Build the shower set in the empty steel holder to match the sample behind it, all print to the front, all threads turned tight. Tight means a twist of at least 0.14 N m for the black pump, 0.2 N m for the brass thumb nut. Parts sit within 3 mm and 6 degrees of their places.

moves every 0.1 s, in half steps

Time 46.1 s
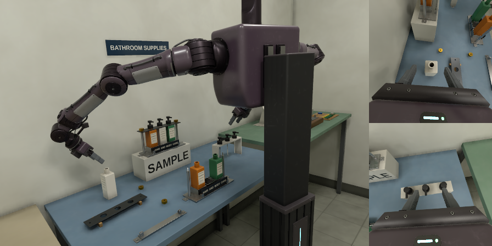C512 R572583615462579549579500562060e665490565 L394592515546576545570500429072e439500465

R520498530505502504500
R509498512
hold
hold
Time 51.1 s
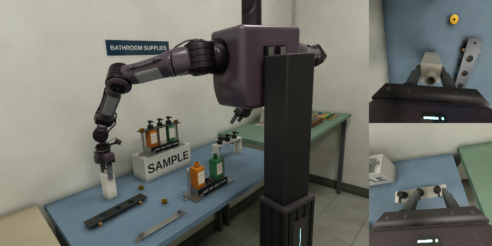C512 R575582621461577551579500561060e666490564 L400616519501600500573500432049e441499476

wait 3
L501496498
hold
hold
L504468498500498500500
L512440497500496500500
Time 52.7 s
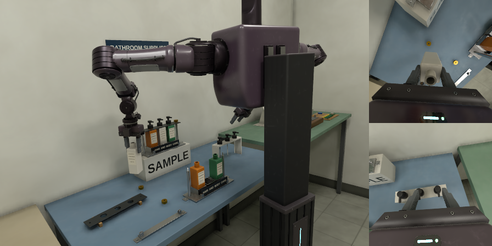C512 R575582621461577551579500561060e666490564 L434587521500600500594500467049e438485454

L599442502500468500500e500484497
L598442504500468500500e500482513
L598442504500468500500e500482520
L598444504500468497500e501482528
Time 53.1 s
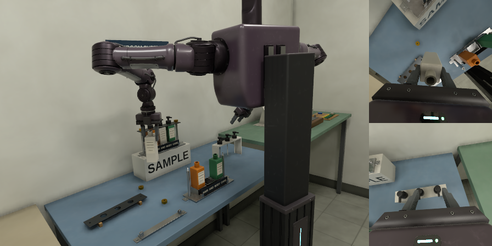C512 R575583621461577551579500561060e666490564 L456575522499600500600501491049e438482455

L601450506500466497500e503470542
L605460504500464500500e508454562
L608472504500464500500e513450572
L610480503501462498500e519456580
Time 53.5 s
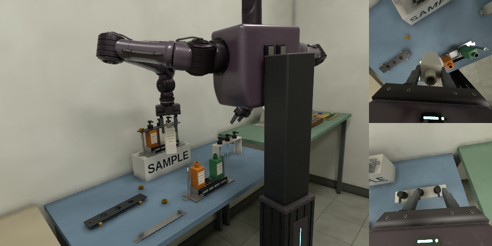C512 R575582621461577551579500561060e666490564 L481566524500600500598500521049e439473466

L612490505501462498500e525476592
L612496505498462499500e529490600
L610502503498462499500e539498605
L608508504501462498500e548504602
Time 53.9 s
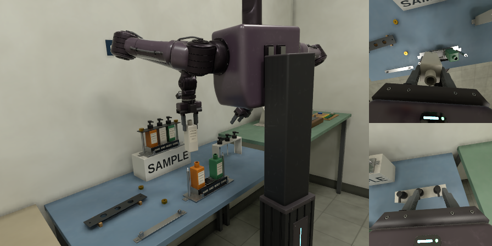C512 R575583621461577551579500561060e666490564 L503566525500600500590501544049e446470487

L596532503501466498500
L580558501501470498500
L548584499501478498500
L518600499500486500500
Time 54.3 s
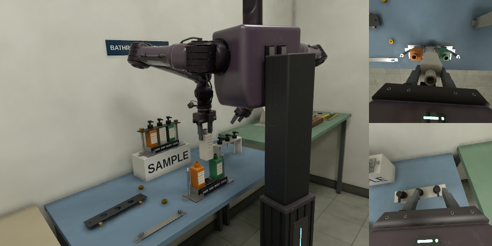C512 R576583621461577551579500561060e666490564 L521581526500600500577500563049e456479506

L501604498500490500500
L495598496500494500500
L495578496500496500500
L498554496
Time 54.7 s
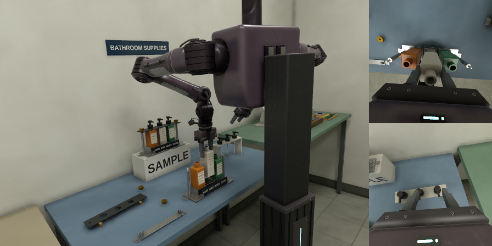C512 R575583621461577551579500561060e666490564 L520601526500600500575500567049e459493509

L500526497
hold
hold
L497498498500498500500
hold
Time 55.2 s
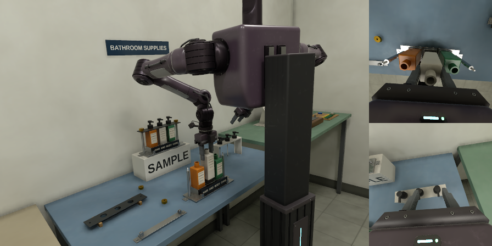C512 R576583621461577551579500561060e666490564 L520603526500600500574500567049e459496509

hold
L497512498
L493526500503500500500
L494530498
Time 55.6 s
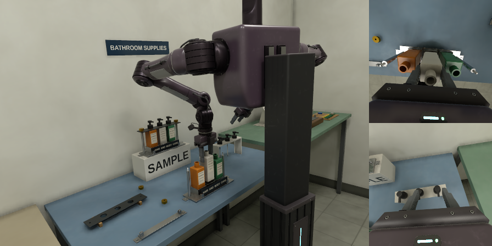C512 R576583621461577551579500561060e666490564 L519606526500600500574500567049e459498509

L497530498
L498532496
L500530497
L500518497
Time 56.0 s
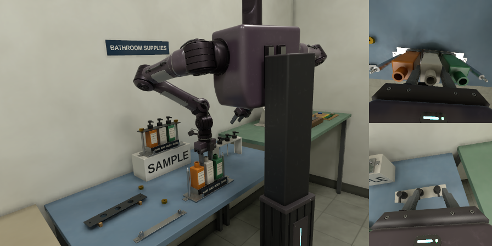C512 R575583621461577551579500561060e666490564 L519614526500600501574500567049e460502509

hold
hold
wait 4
L498498496
hold
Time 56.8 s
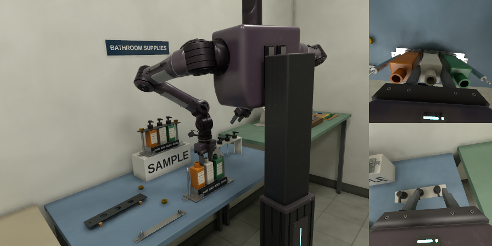C512 R575583621461577551579500561060e666490564 L519614526500600501574499567049e460503509

hold
hold
L498500499500500500510
L498500499500500500507
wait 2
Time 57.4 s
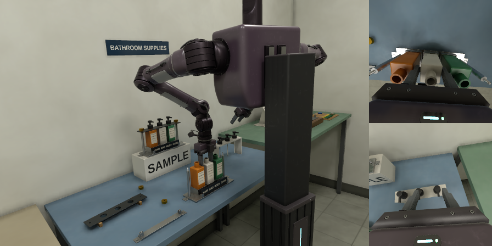C512 R576583621461577551579500561060e666490564 L519614526500600501574500567056e460503509

L500498497
hold
hold
hold
L500472497
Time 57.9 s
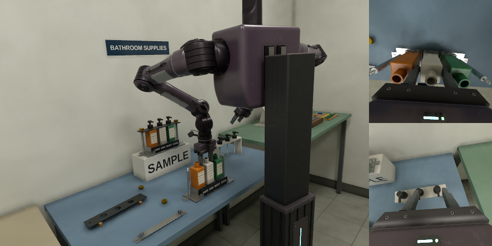C512 R575583621461577551579500561060e666490564 L519614526500600501574500567056e460502509

L500440497500500500504
L498416499
L495402496502500501500
L480402500505502504500
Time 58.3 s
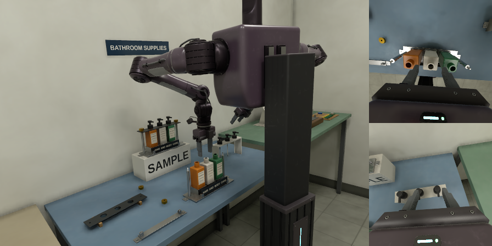C512 R575583621461577551579500561060e666490564 L519597526500600502574499567060e456493507

L459412504510506507500e477430475
L427442510514510511500e467440455
L401472515519512515500e455462431
L388490518521512516500e453482419
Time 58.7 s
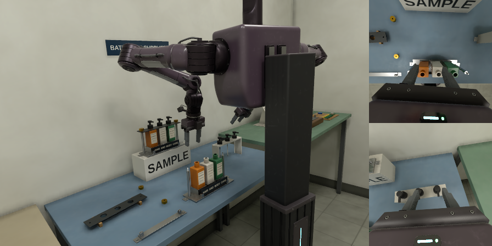C512 R576583621461577551579500561060e666490564 L501584530491599515579498561060e449481496

L387496520521512516500
L390496519522514514500e455510393
L390496519524514515500e459524379
L389498516524512515500e471526373
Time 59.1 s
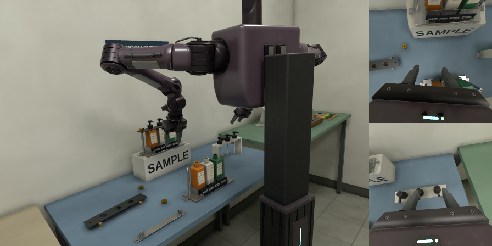C512 R575583621461577551579500561060e666490564 L480583534484594529584498554060e439482473

L389498516522512514500e487528372
L391496518522514514500e500530377
L390494519524514515500e508526390
L394494517522514514500
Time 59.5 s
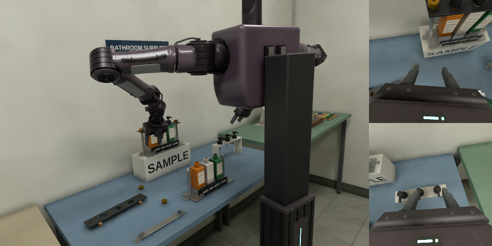C512 R575582621461577551579500561060e666490564 L455583538478586546589499545060e438488446

L401494518522512511500
L424494515518510509500
L447496510514508508500
L476498505
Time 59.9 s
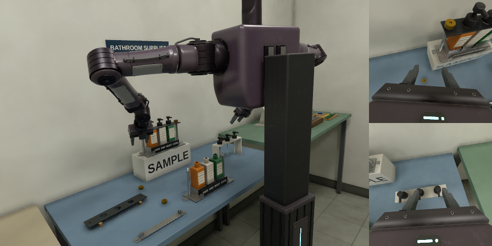C512 R575582621461577551579500561060e666490564 L437582542475577559592500538060e441489436

L494498501
hold
hold
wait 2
L504500498
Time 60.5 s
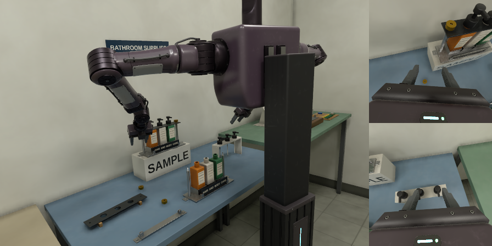C512 R575582621461577551579500561060e666490564 L437582542476577559592500538060e441489435

hold
hold
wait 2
L501502496500502500500
L499506492497506500500
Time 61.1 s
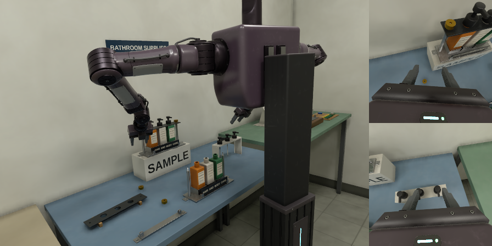C512 R575583621461577551579500561060e666490564 L437583542476577559593500537060e441489435

L496512485494510501500e505508494
L495516481492514501500e503510492
L493522472489518502500e504510491
L489520469489522502500e504506488
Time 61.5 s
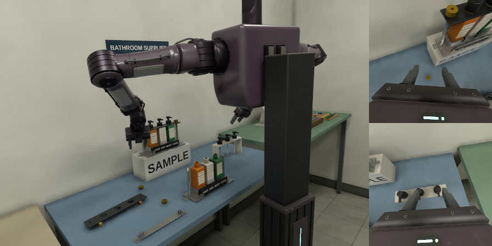C512 R575583621461577551579500561060e666490564 L436587537482581556597503525060e442491433

L487524458487526500500e508504486
L484524452487528500500e508502483
L482526444487530500500e508500483
L480520437487532500500e509498482
